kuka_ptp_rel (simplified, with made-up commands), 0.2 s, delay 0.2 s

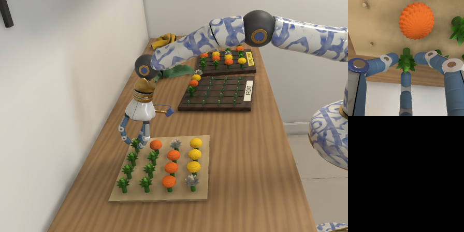R joints -6 64 -12 49 16 52 -76, 761 26 56, 28 5 -96, 32 94 14, 29, tips 0 -22 146, 20 12 146, -20 11 146. Torso joints 511. Base. Camera 469 1045 663, 14 -88 -45, -99 -10 -11

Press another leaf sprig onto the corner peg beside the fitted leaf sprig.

PTP_REL {A1 2.14, A2 -4.79, A3 0.33, A4 4.99, A5 -0.13, A6 -0.16, A7 -2.42}
GRIP(14.6)
SET_middle({middle_x 0.0, middle_y 0.0, middle_z -1.0})
